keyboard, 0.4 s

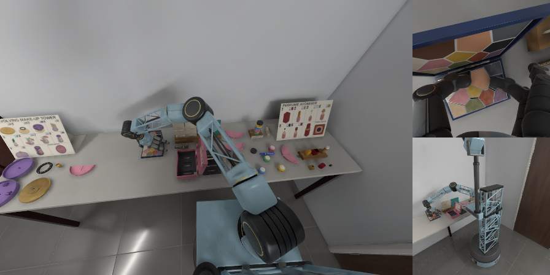R -401 866 629, 19 94 27, 97 -14 -22, 36, tips 0 -32 157, 30 105 171, 0 28 160, -30 105 171. Base. Camera 1703, 0 78 63, 100 0 0

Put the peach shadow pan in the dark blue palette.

> a1 f4 w2 q1 x15
